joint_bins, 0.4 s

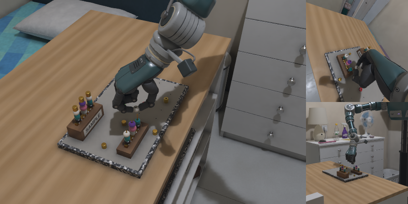R joints 82 26 -132 89 22 -21 81, 537 -23 86, 0 0 -100, 77 64 0, 3, tips 18 33 106, 18 58 108, 7 43 70, -10 41 62, -21 39 56. Torso joints 869. Base. Camera 276 401 571, 33 -66 -68, -90 -45 -1

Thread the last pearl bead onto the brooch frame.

125 128 130 128 126 126 128 2 128 128 128 129 127 127 128 129 127 128 128 128 128 128 128 128 128 128 128
